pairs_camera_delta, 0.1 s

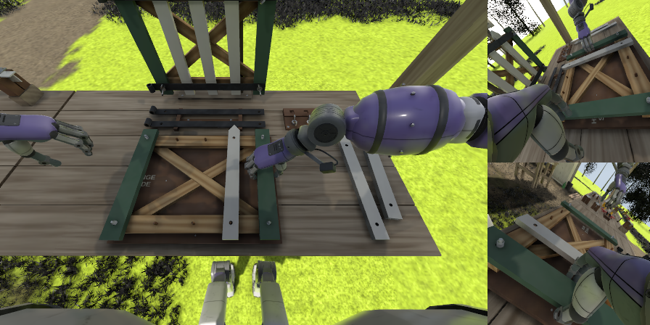R 65 36 493, 0 50 86, -100 2 -1, 52, tips 15 13 125, 21 80 125, 4 80 125, -13 80 122. L -429 -16 403, 0 50 87, -87 43 -24, 55, tips 15 -12 125, 21 -81 126, 4 -82 126, -12 -82 122. Base. Head 0 60. Camera 1332, 0 -50 -87

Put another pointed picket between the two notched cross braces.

R: position x=+0 y=-8 z=-15 grip=-1 thumb thumb_x=+0 thumb_y=+1 thumb_z=+0 index index_x=+0 index_y=+0 index_z=+0 middle middle_x=+0 middle_y=+0 middle_z=+0 ring ring_x=+0 ring_y=+0 ring_z=+0 | L: thumb thumb_x=+0 thumb_y=+1 thumb_z=+0 index index_x=+0 index_y=+0 index_z=+0 ring ring_x=+0 ring_y=+0 ring_z=+0 | base forward=+0 left=+0 turn_left=+0.0 | head pan=+0.0 tilt=-0.2
